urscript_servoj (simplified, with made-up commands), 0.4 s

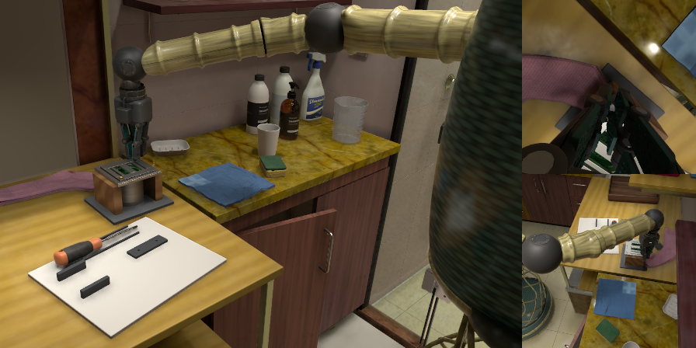R joints 85 17 78 55 92 76 -64, 970 -95 119, 1 -2 -100, -98 -21 -1, 7. Torso joints 819. Base. Camera 61 724 635, 48 -76 -43, -83 -56 6
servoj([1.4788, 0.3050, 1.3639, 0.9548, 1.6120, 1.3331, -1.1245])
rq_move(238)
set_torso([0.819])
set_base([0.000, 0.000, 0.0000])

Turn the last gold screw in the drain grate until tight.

servoj([1.4892, 0.3159, 1.3452, 0.9872, 1.6338, 1.3377, -0.2785])
rq_move(255)
set_base([0.000, 0.000, 0.0001])
